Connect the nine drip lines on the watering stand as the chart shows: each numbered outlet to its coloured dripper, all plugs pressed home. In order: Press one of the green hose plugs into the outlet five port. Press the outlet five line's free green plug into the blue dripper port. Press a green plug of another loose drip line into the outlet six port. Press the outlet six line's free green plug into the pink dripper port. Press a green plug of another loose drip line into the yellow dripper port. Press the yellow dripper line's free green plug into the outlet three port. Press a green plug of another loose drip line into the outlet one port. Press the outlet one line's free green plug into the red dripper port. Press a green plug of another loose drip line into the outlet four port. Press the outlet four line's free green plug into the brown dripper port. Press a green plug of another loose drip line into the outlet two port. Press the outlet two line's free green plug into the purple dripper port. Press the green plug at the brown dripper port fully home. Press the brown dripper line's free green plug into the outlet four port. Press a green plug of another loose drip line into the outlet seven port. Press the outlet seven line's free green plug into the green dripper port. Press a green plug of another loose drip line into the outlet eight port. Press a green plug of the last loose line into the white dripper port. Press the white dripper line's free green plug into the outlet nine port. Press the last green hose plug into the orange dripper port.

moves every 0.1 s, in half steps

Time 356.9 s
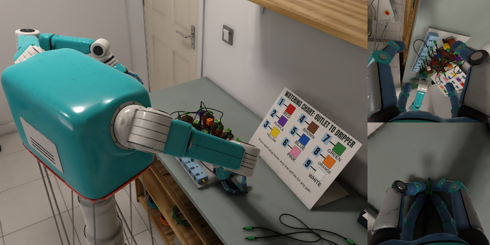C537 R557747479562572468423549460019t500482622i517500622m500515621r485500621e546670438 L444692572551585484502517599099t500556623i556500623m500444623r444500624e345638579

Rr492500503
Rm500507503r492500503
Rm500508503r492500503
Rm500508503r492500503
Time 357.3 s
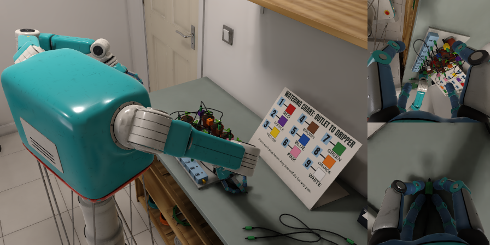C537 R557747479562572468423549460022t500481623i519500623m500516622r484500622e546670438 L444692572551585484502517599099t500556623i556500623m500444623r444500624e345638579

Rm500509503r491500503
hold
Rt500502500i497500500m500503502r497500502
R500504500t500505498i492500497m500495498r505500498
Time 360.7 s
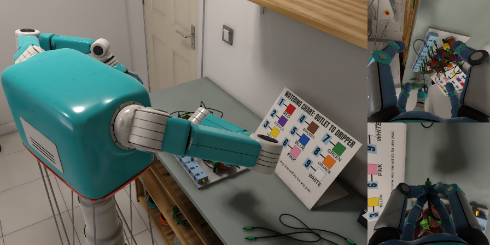C537 R547712480558581493426556538005t500491620i509500620m500509620r491500620e557654424 L444692572551585484502517599099t500556623i556500623m500444623r444500624e345638579

R474466507566554508500t500510494i485500490m500484490r517500490
R476476514565554509500i484500490m500483490
R477486522564552514500t500511493i483500489m500481488r519500488
R476496529563552518500t500510494i484500490m500483489r518500489
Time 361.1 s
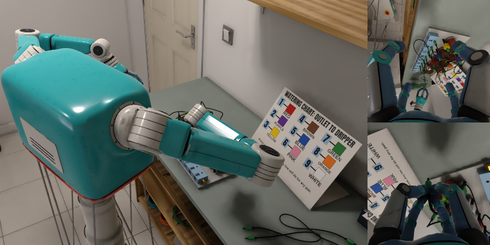C537 R542707483552584512448521583005t500491621i509500620m500509621r490500621e555659417 L444692572551585484502517599099t500556623i556500623m500444623r444500624e345638579

R475504534560552521500t500511493i483500489m500481488r519500488
R472512540559554526500t500510494i484500490m500483489r518500489
R471522544557550529500t500511493i483500489m500481488r519500488
R471532544545538524500t500513491i480500486m500479485r522500485
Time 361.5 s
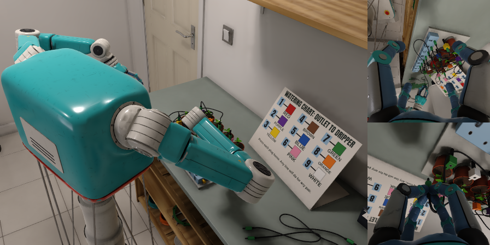C537 R536710492545584530484475595005t500491621i509500620m500509621r490500621e549672414 L444692572551585484502517599099t500556623i556500623m500444623r444500624e345638579

R473540542530528517500t500512493i482500488m500480487r520500487
R482542532514514509500t500510494i484500490m500483489r518500489
R488542521
R494526508
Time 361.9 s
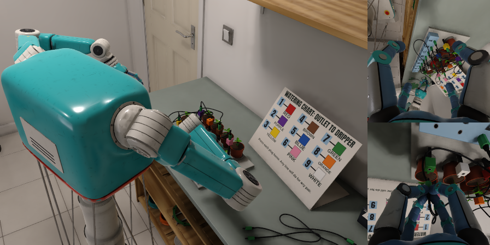C537 R532719500542583535499461592005t500491621i509500620m500509621r490500621e542680416 L444692572551585484502517599099t500556623i556500623m500444623r444500624e345638579

hold
hold
hold
R500498500
R500498503
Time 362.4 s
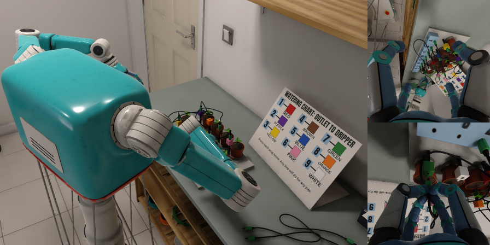C537 R531721500542583535499461592005t500491621i509500620m500509621r490500621e542681416 L444692572551585484502517599099t500556623i556500623m500444623r444500624e345638579

R500496503499500502500
hold
hold
hold
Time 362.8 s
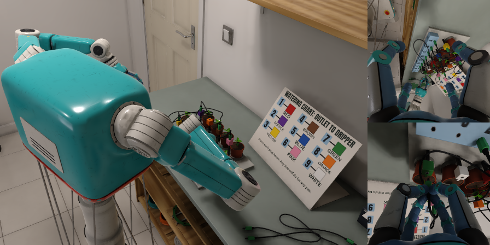C537 R532721500542584535499462592005t500491621i509500620m500509621r490500621e542680417 L444692572551585484502517599099t500556623i556500623m500444623r444500624e345638579

R500506497
R501512496
R501512496
R500510497
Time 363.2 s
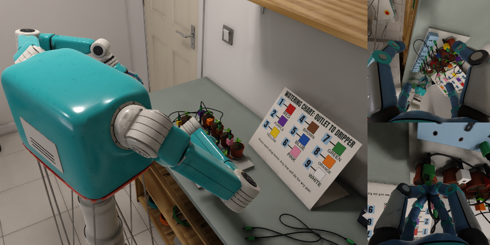C537 R532723500542584535499462593005t500491621i509500620m500509621r490500621e541681416 L444692572551585484502517599099t500556623i556500623m500444623r444500624e345638579

R498510499
R500510500
Rt500513492i481500487m500480486r521500486
Rt500514491i479500485m500477484r523500484
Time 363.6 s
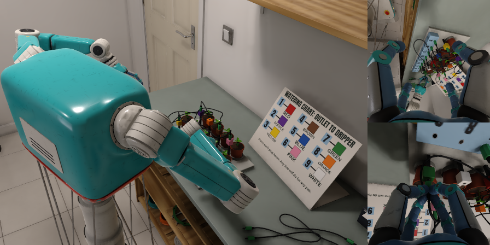C537 R532724500542584535499462592005t500491621i508500620m500509621r490500621e541682416 L444692572551585484502517599099t500556623i556500623m500444623r444500624e345638579

Rt500516489i476500482m500475481r526500481
hold
R501506498
R501510498
R501516498
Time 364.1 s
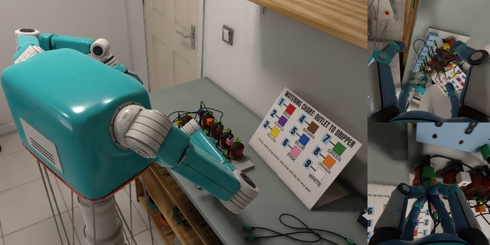C537 R532725500542584536499461592004t500492620i508500620m500509621r490500621e541682415 L444692572551585484502517599099t500556623i556500623m500444623r444500624e345638579

R500522497
R501526496
R503532497
R503536497
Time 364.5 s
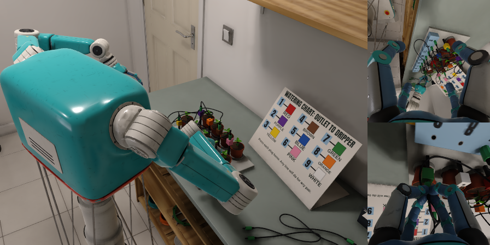C537 R531725500543583537498460592004t500492620i507500620m500509620r490500620e540682415 L444692572551585485502517599099t500556623i556500623m500444623r444500624e345638579

hold
Rt500513492i480500486m500477485r524500485
Rt500509495i485500491m500483490r519500490
Rt500505498i491500495m500488494r513500494
Rt500501500i497500499m500494498r507500498
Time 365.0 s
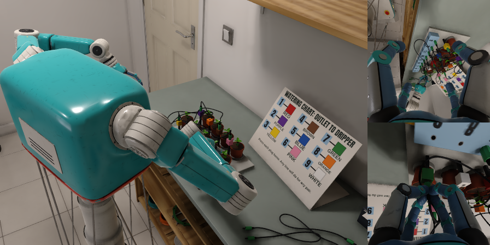C537 R531725500543582537498460592005t500492620i507500620m500509621r489500620e540682415 L444692572551585484502517599099t500556623i556500623m500444623r444500624e345638579

R504522495t500500501i499500500m500496499r506500499
R504512495
R504500498i498500499m500495498e506492505
R504492498t500502499i497500499m500494498
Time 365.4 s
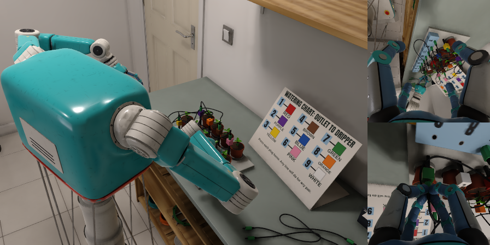C537 R532725500542583536499461592007t500490622i509500621m500510622r489500622e541682416 L444692572551585484502517599099t500556623i556500623m500444623r444500624e345639579

R503492500i495500498m500493497r508500497
Rt500504498i494500497m500491496r510500496
Rt500505497i492500496m500490495r511500494
Rt500506497i491500495m500489494r512500493
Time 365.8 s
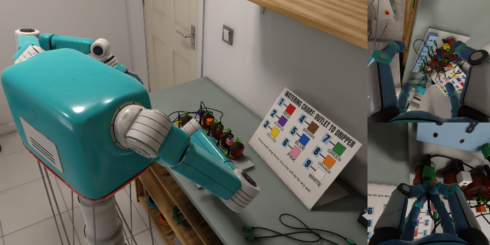C537 R532724500542584535499462592006t500491621i508500621m500510622r489500623e542681416 L444692572551585484502517599099t500556623i556500623m500444623r444500624e345638579

Rt500507496i490500494m500487493r514500492
Rt500508496i489500494m500486492r515500492
R500502500i488500493m500485492r516500491
R500508500t500509495i487500492m500484491r517500490
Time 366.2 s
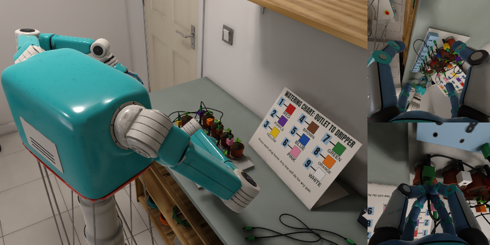C537 R532724500542584535499462592005t500492621i508500621m500510622r489500622e541681416 L444692572551585484502517599099t500556623i556500623m500444623r444500624e345638579

R501516498t500509495i486500491m500483490r518500489
R501524498t500510494i485500490m500482488r520500488
R500528497t500511494i484500490m500481488r521500487
R501532496t500511493i483500489m500479486r522500486
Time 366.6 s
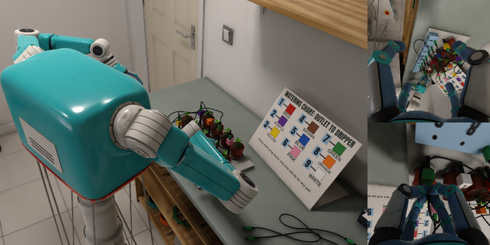C537 R532726500542583536499461592004t500492621i507500620m500509622r489500622e541682416 L444692572551585484502517599099t500556623i556500623m500444623r444500624e345638579

R501528498t500512493i482500488m500479486r523500485
Rt500513492i481500487m500478485r524500484
R503528497496500502500i480500487m500477484r526500483
hold
Rt500514490i479500485m500475482r527500481
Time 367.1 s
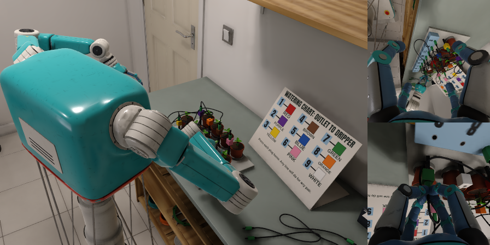C537 R532726500543583537498460592003t500493620i507500620m500509621r489500622e541682415 L444692572551585484502517599099t500556623i556500623m500444623r444500624e345638579

R501522498t500515490i478500484m500475481r528500480
R501510498i477500483m500474480r529500479
R501504498t500516489i477500482m500473479r529500478
R501498498
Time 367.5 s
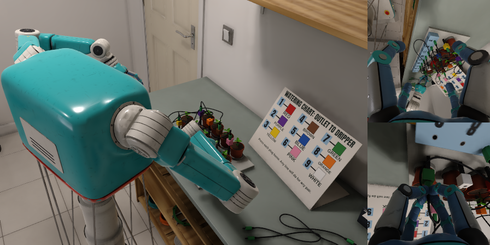C537 R532726500542584535499462592003t500493620i507500620m500509621r489500622e541682416 L444692572551585484502517599099t500556623i556500623m500444623r444500624e345638579

R500496500
hold
hold
Rt500514490i479500484m500476482r526500481 L498480499
R500494497t500505497i490500494m500487492r515500491 L498462499
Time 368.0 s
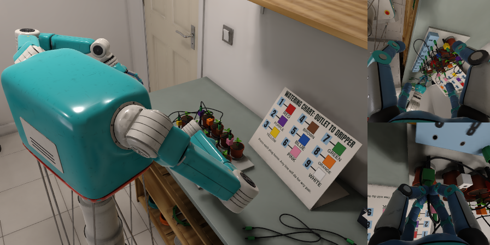C537 R532726500542584535499462593003t500493620i507500620m500509621r489500622e541682416 L444690572551585484502517599099t500556623i556500623m500444623r444500624e345638579

R494474485t500494501i505500501m500503500r499500499 L500448500
R493452468500502503500t500490503i511500503m500509502r493500501 L500442500
R500430438499506520500t500490503m500510502r492500501 L498446499
R509426414497512541500m500508501 L498460496
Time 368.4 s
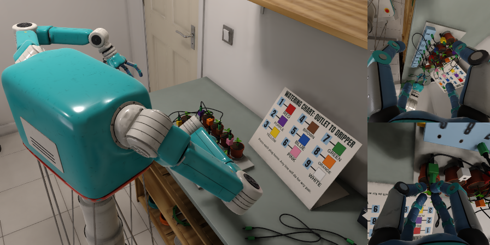C537 R532717494537586534503462593018t500484623i514500622m500516623r485500623e543678410 L444679572551585485502517599099t500556623i556500623m500444623r444500624e345632580

R520438407490518559500m500504500r497500500 L500476497
R529454412484522573500t500497500i504500500m500503500r497500500
R540472414479526579500t500491500i509500500m500508500r491500500
R550490411475528578500m500507500
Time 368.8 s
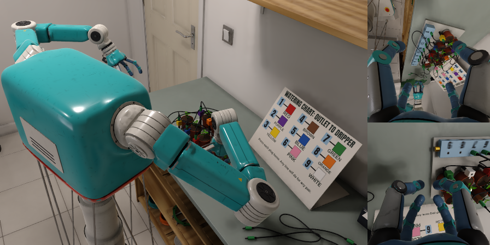C537 R537708474496598521533481593029t500480623i520500623m500521623r480500623e548666392 L444677572551585484502517599099t500556623i556500623m500444623r444500624e345631580

R562508403471528572500
R570524400469524565500
R574536398467520559500r499500500
R573544399468516551500i501500500
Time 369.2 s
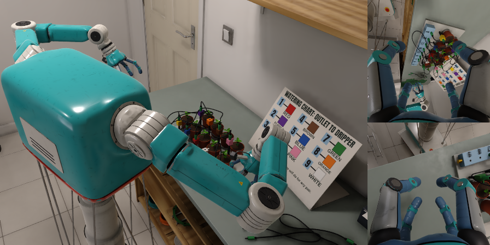C537 R550712453451587505549523584040t500474623i526500623m500526623r473500623e548661384 L444677572551585484502517599099t500556623i556500623m500444623r444500624e345631580

R563550412470512543500e510502526
R553552427473510532500e518496538
R536550450483506517500e517492532 L498498499
R522544467e507500519
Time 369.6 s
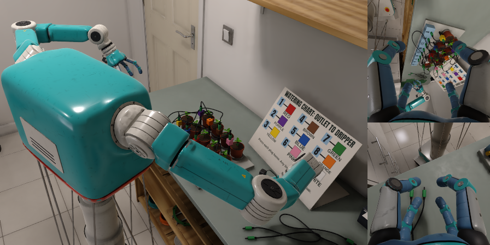C537 R561723437431572495545549574040t500473623i527500623m500527623r473500623e551660390 L444677572551585484502517599099t500556623i556500623m500444623r444500624e345631580

R511526483
hold
hold
hold
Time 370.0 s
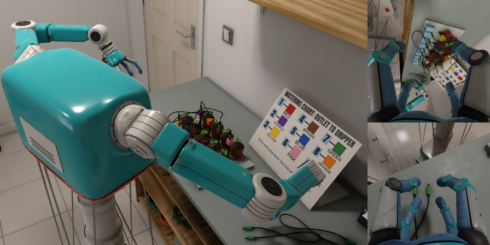C537 R562726435431572495545549574040t500473623i527500623m500527623r473500623e551661391 L444677572551585484502517599099t500556623i556500623m500444623r444500624e345631580

R498498499
hold
R498502499 L498502499
R500514500e496528502 L498514499e500530500
R500530500e492554501 L500530500e501558498
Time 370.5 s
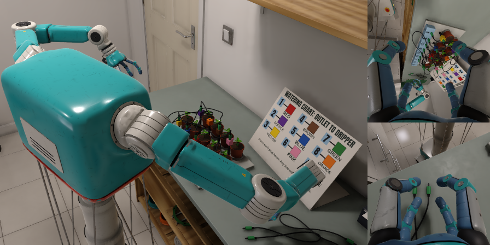C537 R563728435431572494546549574040t500473623i527500623m500527623r473500623e550663391 L444678572551585484502517599099t500556623i556500623m500444623r444500624e345633579

R498544499e490566502 L500544500e501572498
R500548500e491564505 L500548500e501568498
R498548499e491562505 L498546499e500564497
R498538499e493556502 L498538499e501560498
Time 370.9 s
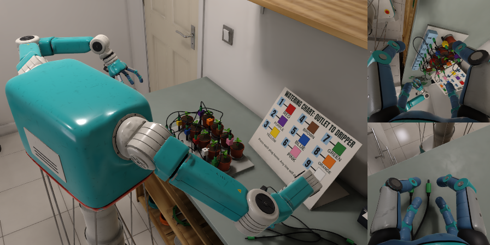C537 R562739435431572494546549574040t500473623i527500623m500527623r473500623e548677392 L444689572551585484502517599099t500556623i556500623m500444623r444500624e345648579

R500522500e494546498 L498522499e501548498
Re497528497 Le503528500
hold
hold
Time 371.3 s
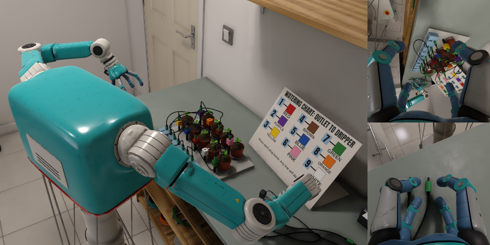C537 R563741435431572495546549574040t500473623i527500623m500527623r473500623e547683391 L444692572551585484502517599099t500556623i556500623m500444623r444500624e345654579

R498498499
hold
R494502498t500505500i495500500m500495500r505500500
R487510497502500501500e498496493
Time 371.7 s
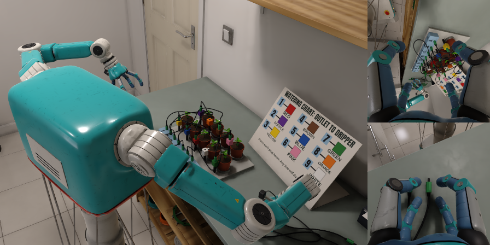C537 R562742435431572495546549574036t500476623i525500623m500525623r475500623e547683391 L444692572551585484502517599099t500556623i556500623m500444623r444500624e345654579

R484518497t500505500m500495500r505500500e501494493
R491518498500502500500t500504500i495500500m500495500r505500500e503494500
R497516500t500506498i492500497m500492497r508500497e502498504
R500514500t500502500i498500500m500498500r502500500e503498505
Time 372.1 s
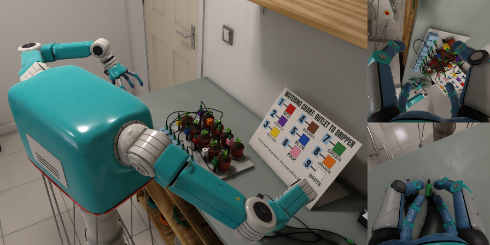C537 R560746435431572495546549574023t500482623i518500622m500518622r482500622e547682391 L444692572551585485502517599099t500556623i556500623m500444623r444500624e345654579

R498510499e503500505
R498502499e502498501
Ri501500501
hold
Rm500503501r497500502
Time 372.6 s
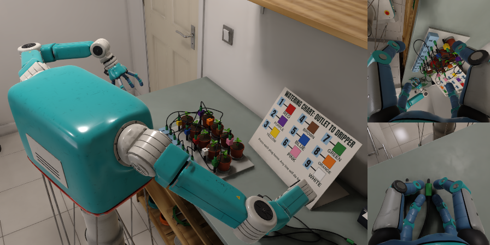C537 R560747435431572495546549574023t500481623i520500623m500517622r483500622e548681391 L444692572551585484502517599099t500556623i556500623m500444623r444500624e345654579

R498502499t500502499i497500499m500499500r500500501
R498506499t500509496i487500494m500489495r510500496
R498508499t500515493i479500489m500481490r518500490
R498508499t500519489i474500483m500475484r524500484
R498504499t500511494i485500491m500482489r517500489
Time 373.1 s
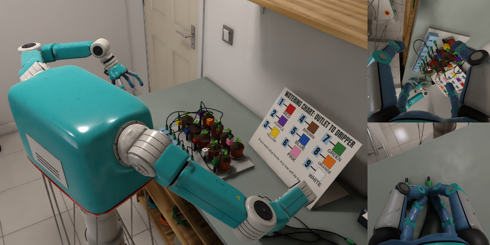C537 R560748435431572495546549574004t500493618i507500617m500510619r489500620e548682391 L444692572551585484502517599099t500556623i556500623m500444623r444500624e345654579

Rt500511493i482500488m500477484r523500484
R498504499
hold
Ri482500488m500477484
R498502499
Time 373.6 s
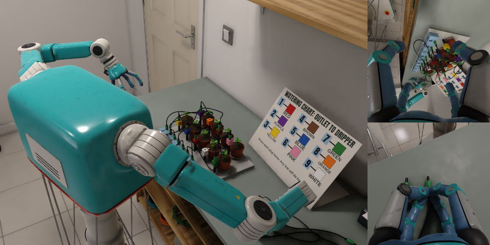C537 R560748435431572495546549574002t500495617i506500617m500510620r489500620e548682392 L444692572551585484502517599099t500556623i556500623m500444623r444500624e345654579

R498496499
R498486499
R498474499t500509494i484500489m500479485r522500485
R498464499t500510494i483500488m500478484r523500484
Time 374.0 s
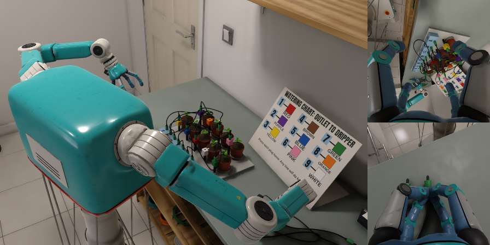C537 R560746435431572495546549574001t500495618i506500617m500509620r490500620e548681390 L444692572551585484502517599099t500556623i556500623m500444623r444500624e345654579

R498468499i482500487m500477483
R498480499t500511493
Rr524500483
Ri481500487
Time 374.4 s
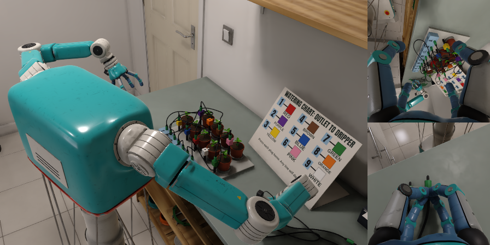C537 R560742435431572495546549574000t500495618i506500617m500509620r490500620e548679389 L444692572551585484502517599099t500556623i556500623m500444623r444500624e345654579

hold
R499490502
R498472509t500511492m500476482e511480499
R497452523507498495500e513462487
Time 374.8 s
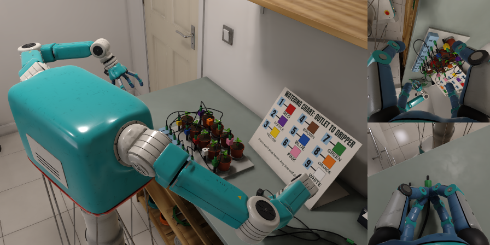C537 R560739435431572495546549574000t500495618i506500618m500509620r490500620e549677388 L444692572551585484502517599099t500556623i556500623m500444623r444500624e345654579

R491436542518496481500
R484426557525496469500t500512492
R479426563529494462500
R475434568529494462500
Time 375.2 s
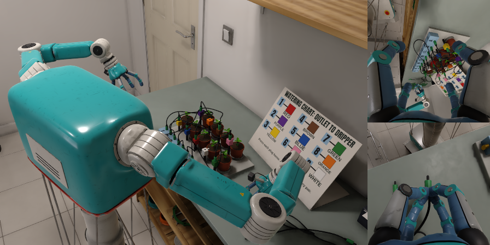C537 R558726447447584506551527582000t500495618i506500618m500509621r490500620e550668382 L444692572551585484502517599099t500556623i556500623m500444623r444500624e345654579

R471438572529494462500r524500482e497486485
R469444573526492462500e500498497
R463448573525492461500r525500482
R458452576523492459500
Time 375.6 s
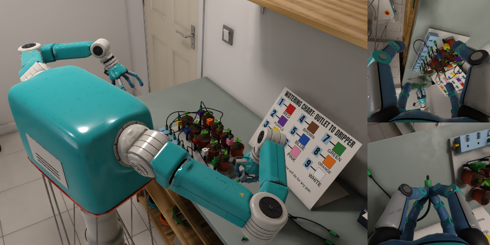C537 R552714463473594521549495587000t500495618i506500618m500509621r490500620e550666381 L444692572551585484502517599099t500556623i556500623m500444623r444500624e345654579

R453462573522492458500
R449470572520490457500i480500486
R442476574518490453500
R437486573517492452500
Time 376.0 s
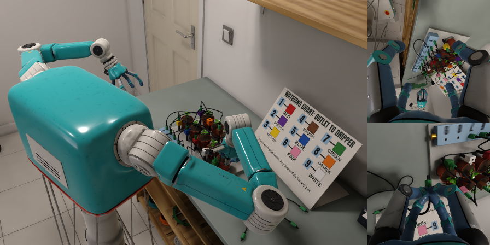C537 R542708479502594534537467587000t500495618i506500618m500509621r491500621e553669391 L444692572551585485502517599099t500556623i556500623m500444623r444500624e345654579

R433498569516492449500
R429510564515492445500
R427522557513492441500
R428538549510494438500
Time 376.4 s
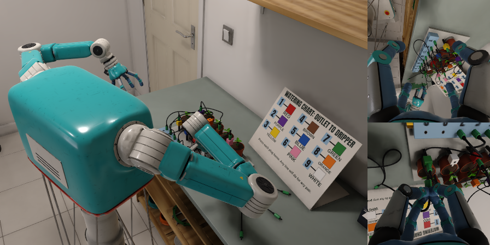C537 R528710494535582545513448584000t500495618i505500618m500509621r491500621e552682413 L444692572551585485502517599099t500556623i556500623m500444623r444500624e345654579

R431554539508496437500
R440562528506498445500
R455562517504498464500
R472558508501498483500
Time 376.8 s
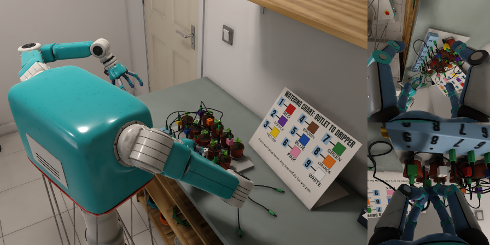C537 R516722500562561549490444582000t500495618i505500618m500509621r491500621e541695431 L444692572551585485502517599099t500556623i556500623m500444623r444500624e345654579

R487548503
R494532501500500500500e493506496
R497514500e499500502
hold
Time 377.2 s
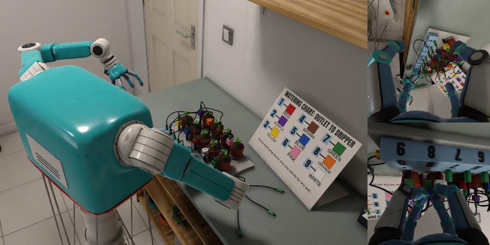C537 R514729501563560550489444582000t500495618i505500618m500509621r491500621e538697431 L444692572551585485502517599099t500556623i556500623m500444623r444500624e345654579

hold
hold
hold
hold
